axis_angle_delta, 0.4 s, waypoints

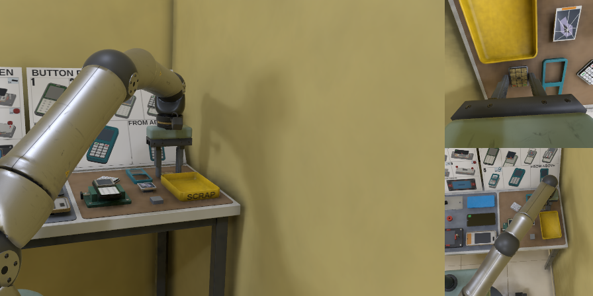R 467 518 17, 0 -1 -100, -100 1 0, 44. Camera 95 -636 369, 40 89 -23, 91 -40 5

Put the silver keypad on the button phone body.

position: -2.4 0.1 2.5; rotation: 0.00 0.00 -1.00 18.2; gripper: 4.3
